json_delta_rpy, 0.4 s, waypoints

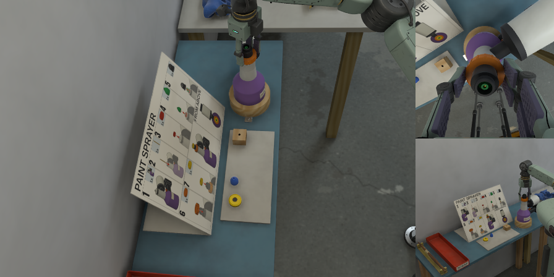R 814 -16 231, 1 0 -100, -9 -100 0, 53. Base. Camera 380 692 1143, 36 -39 -85, -85 -52 -12

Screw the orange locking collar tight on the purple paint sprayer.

{"arm": {"position": {"x": 0.2, "y": -0.1, "z": -18.1}, "rotation": {"roll": -0.1, "pitch": 0.4, "yaw": -7.1}, "grip": 0.36}, "base": {"forward": 0.1, "left": 0.0, "turn_left": 0.0}}
